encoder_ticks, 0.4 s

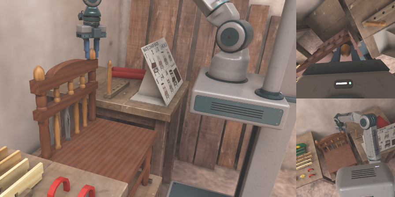R joints 19 44 43 93 -34 57 -117, 604 91 1020, 1 0 -100, -48 -88 0, 30. Torso joints 600. Base. Camera 109 996 1255, 24 -90 -38, -96 -29 8
2266,2544,2535,3104,1660,2697,720,30,600,0,0,2048

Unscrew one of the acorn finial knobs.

2194,2508,2417,3103,1757,2669,1137,44,600,0,0,2048
